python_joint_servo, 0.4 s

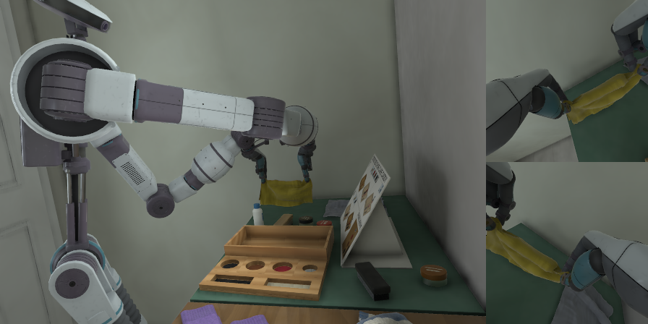R joints 84 5 -89 52 85 -44 -12, 846 181 154, 2 -1 -100, 56 83 0, 0, tips 22 42 153, 26 61 154, 9 56 79. L joints 31 16 -13 108 -11 -105 58, 678 289 159, 5 -3 -100, -62 -79 0, 0, tips 22 -63 151, 23 -84 154, 9 -56 79. Torso joints 560. Base. Camera 72 -1059 475, 36 92 -15, 92 -38 -13
right.servo_j([1.467, 0.093, -1.546, 0.906, 1.476, -0.775, -0.206])
right.gripper.move(0.000)
right.move_thumb(0.022, 0.042, 0.153)
right.move_index(0.026, 0.061, 0.154)
right.move_middle(0.009, 0.056, 0.079)
left.servo_j([0.536, 0.284, -0.222, 1.879, -0.200, -1.834, 1.011])
left.gripper.move(0.000)
left.move_thumb(0.022, -0.063, 0.151)
left.move_index(0.023, -0.084, 0.154)
left.move_middle(0.009, -0.056, 0.079)
torso.move(0.560)
base.move(0.000, 0.000, 0.000)

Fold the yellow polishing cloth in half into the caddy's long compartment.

right.servo_j([1.473, 0.096, -1.535, 0.908, 1.487, -0.788, -0.223])
right.move_thumb(0.022, 0.053, 0.150)
right.move_index(0.027, 0.053, 0.151)
left.servo_j([0.537, 0.282, -0.221, 1.883, -0.207, -1.846, 1.017])
left.move_thumb(0.023, -0.068, 0.148)
left.move_index(0.024, -0.078, 0.153)
left.move_middle(0.009, -0.056, 0.078)
